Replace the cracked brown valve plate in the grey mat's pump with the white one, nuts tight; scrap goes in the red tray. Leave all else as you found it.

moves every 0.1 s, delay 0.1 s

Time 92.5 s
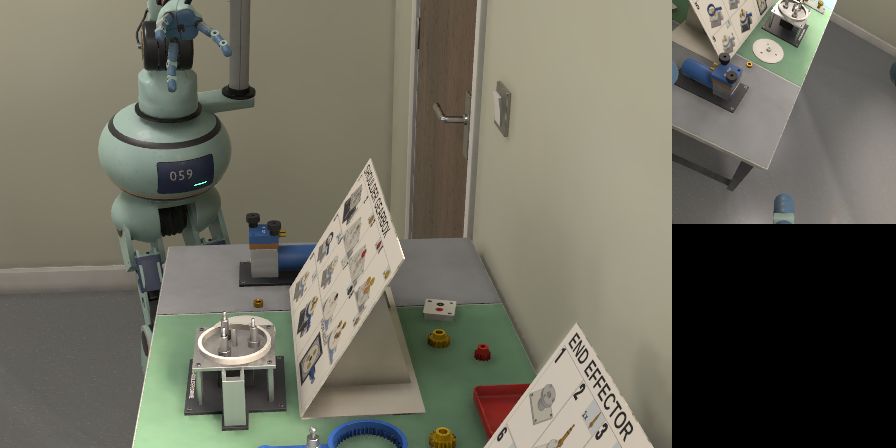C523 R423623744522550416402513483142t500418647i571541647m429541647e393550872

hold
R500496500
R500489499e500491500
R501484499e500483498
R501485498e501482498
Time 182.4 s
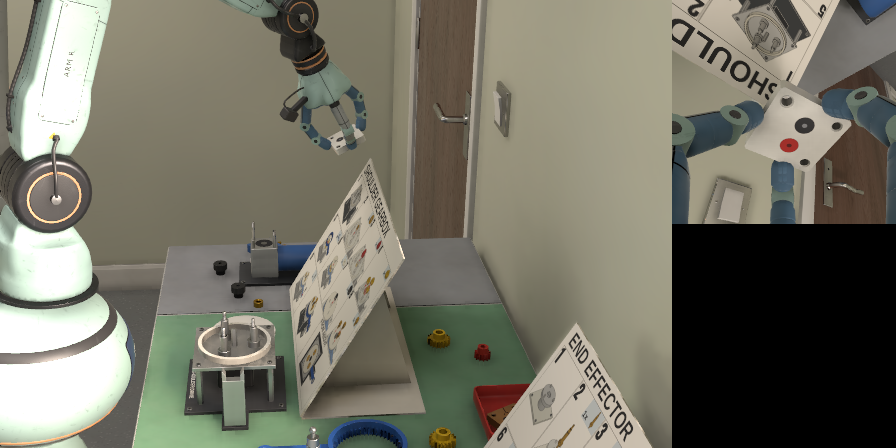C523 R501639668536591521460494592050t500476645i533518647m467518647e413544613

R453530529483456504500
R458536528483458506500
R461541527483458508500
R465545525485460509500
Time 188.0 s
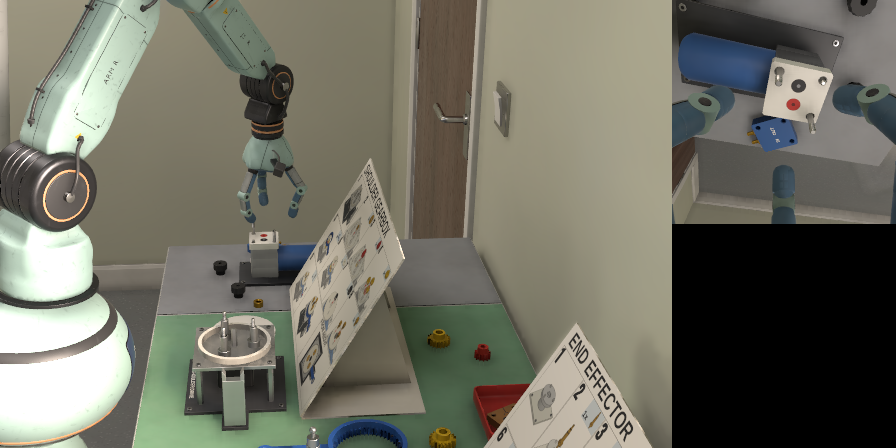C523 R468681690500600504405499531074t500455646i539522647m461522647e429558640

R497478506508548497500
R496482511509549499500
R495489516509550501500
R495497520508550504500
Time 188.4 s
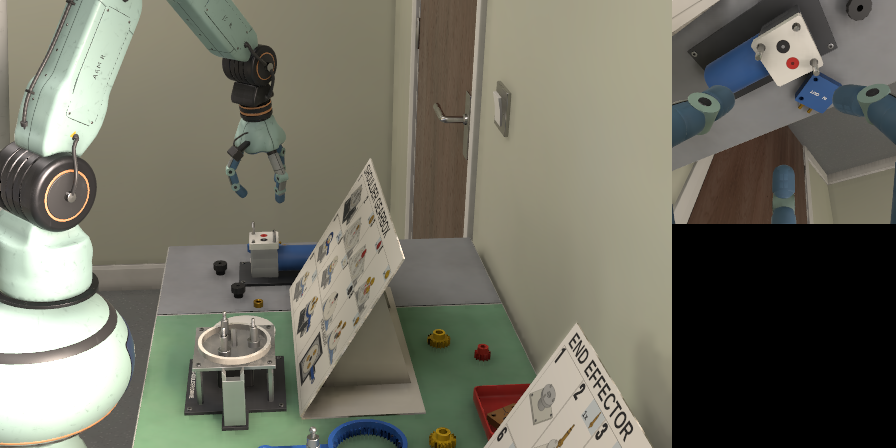C523 R467672694510599512451494587074t500455646i539522647m461522647e422553634

R495504522508549506500
R496509520507549507500
R496513519507550508500
R495517518507549508500
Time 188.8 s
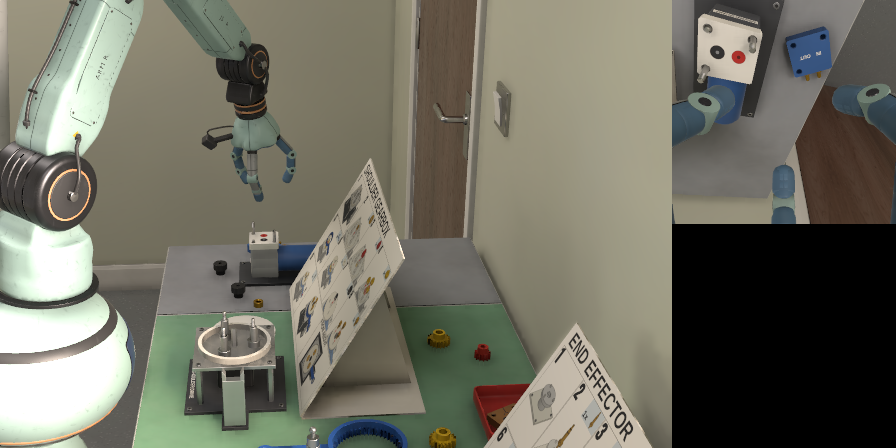C523 R465674703511598514525483595074t500455646i539522647m461522647e422554638

R495523518505544508500
R496531518502537508500
R497540517497526508500
R498547514491512508500
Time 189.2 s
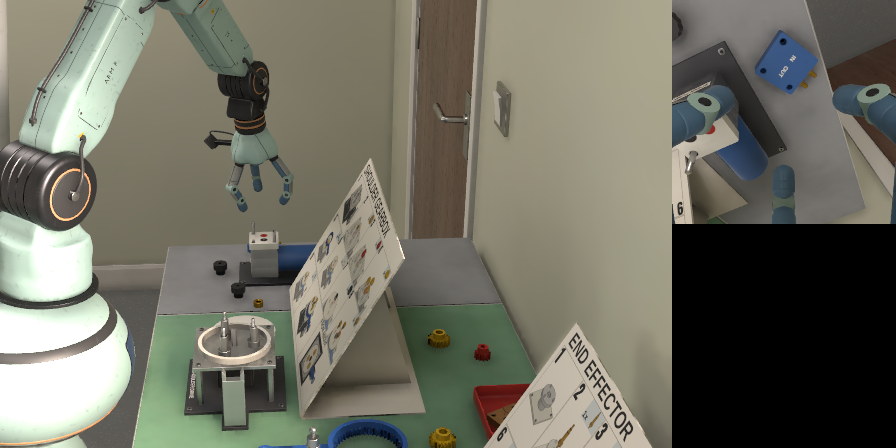C523 R463686711508599512577486562074t500455646i539522647m461522647e425561648

R499544509490503507500
R500533503494500504500
R500520500
R500508499500500500500
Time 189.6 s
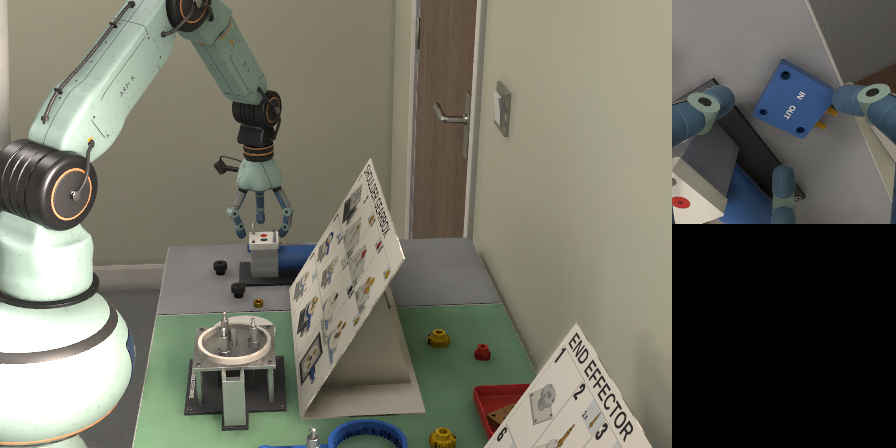C523 R462703714500600500581500558074t500455646i539522647m461522647e432576661

hold
hold
R500510501
R500520501
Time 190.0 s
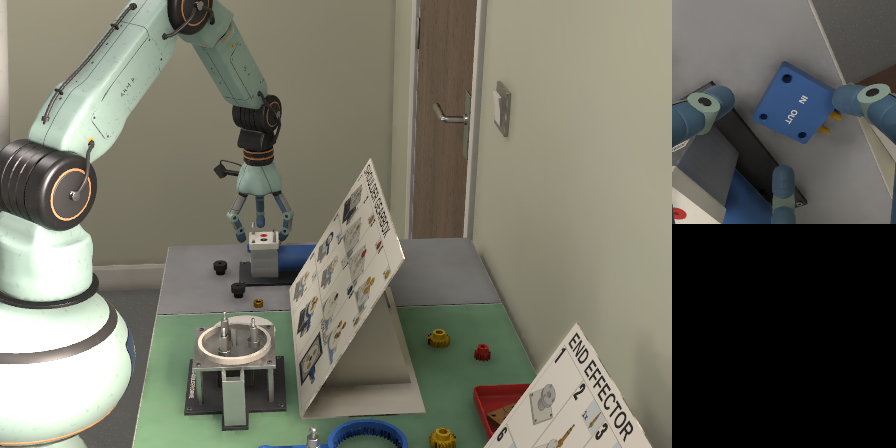C523 R462704714500600500581500558074t500455646i539522647m461522647e432577662

R500521500
R500515500t500506500i495497500m505497500
R500508500t500512500i489494500m511494500
R500502500t500512500
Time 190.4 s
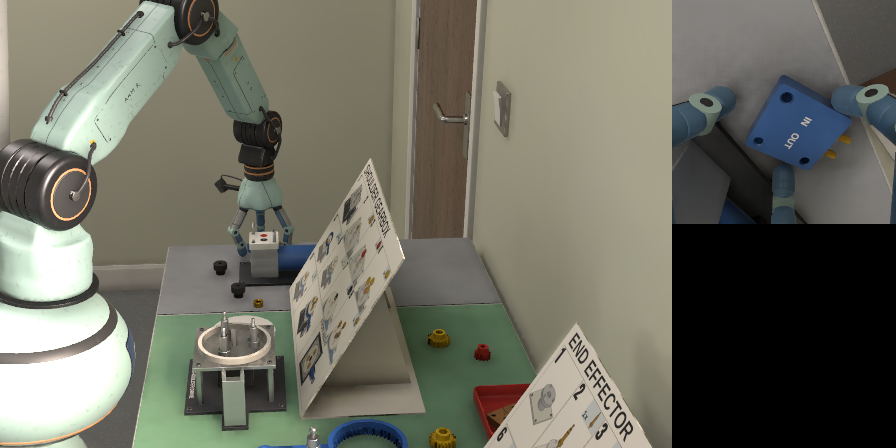C523 R462712714500600500581500558069t500458646i537521647m463521647e434582665

Rt500512500i500501500m511494500
Rt500512500i502502499m500501499
Rt500512500
Rt500504500i496499499m504499499
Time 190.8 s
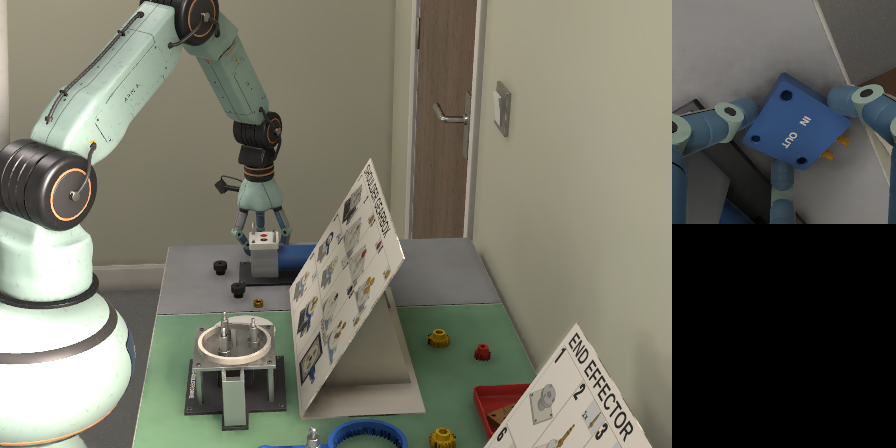C523 R462713714500600500581500558055t500473647i537520647m467518647e434582665

Rt500500498i489495498m512494497
Rt500502497i484491496m518490495
Rt500507496i483491496m517491495
Ri484494496m516494495
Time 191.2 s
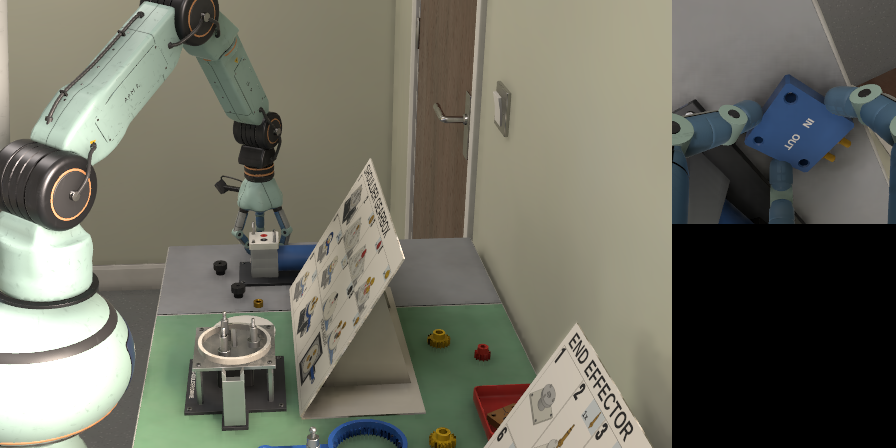C523 R462713714500600500581500558050t500475645i536518646m469515646e434583665

hold
hold
R500489500
R500476499501502499500i484494496
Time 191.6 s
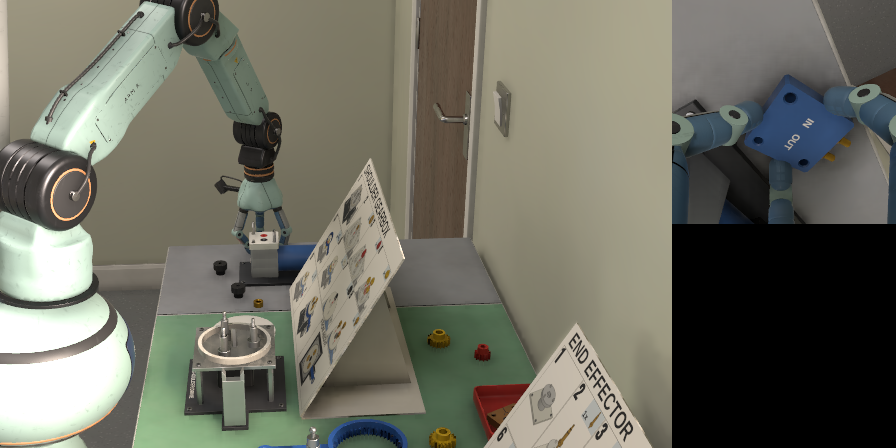C523 R462712714500600500581500558050t500476645i535518646m469515646e434583665

R499463497507506496500
R499455494512510494500
R500449486511514495500
R501449477507516498500
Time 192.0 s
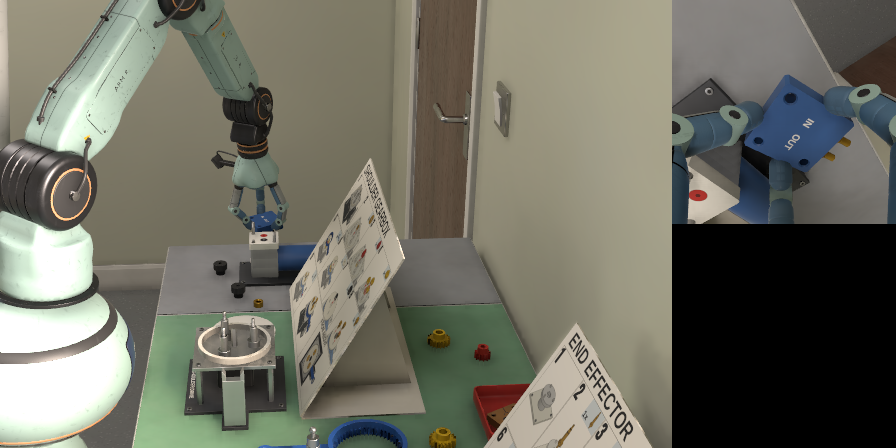C523 R462695712507599512587488548050t500476645i535518646m469515646e430570657

R501455466502516501500
R502465459497516504500
R502485460492515507500t500506498m517496495
R503505465488513509500
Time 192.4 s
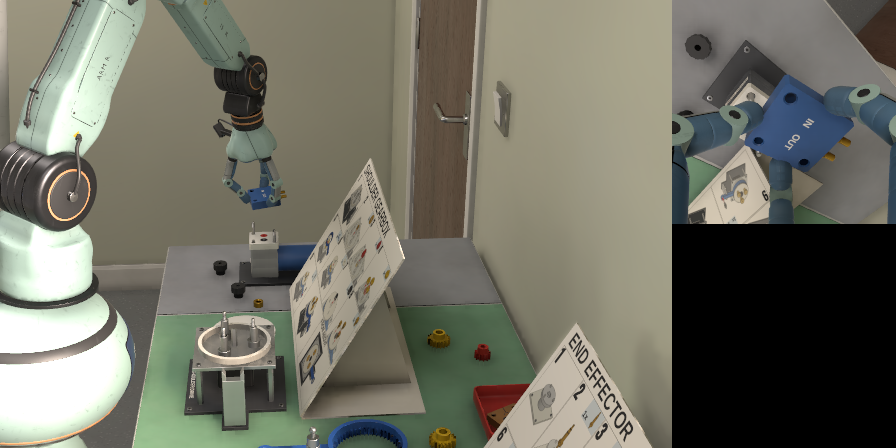C523 R463677697508599511596489525050t500476645i535518646m469515646e423555639

R502518480491508507500
R501521493495505504500
R500513498
hold
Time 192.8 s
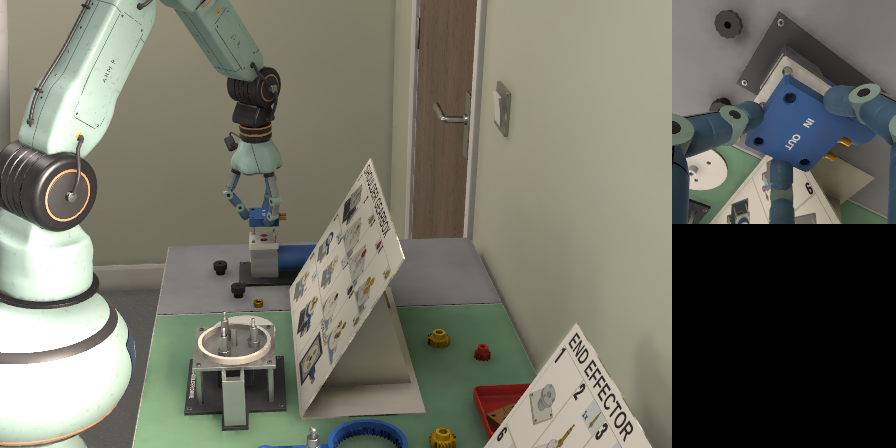C523 R463684689500600500599500514050t500476645i536517646m469516646e427558641

hold
hold
R500500501
R500501501500501500500
